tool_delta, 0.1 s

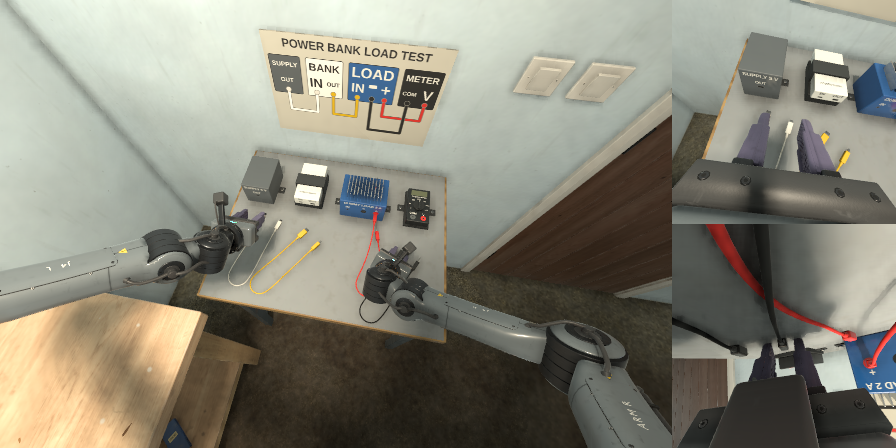R 188 790 315, 42 66 62, -83 0 56, 26. L -220 660 371, 14 65 75, 98 0 -19, 36. Base. Head 0 62. Camera 809, 0 88 47, 100 0 0

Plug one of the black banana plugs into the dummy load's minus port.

R501500500500500500474 L500500500 B500500500
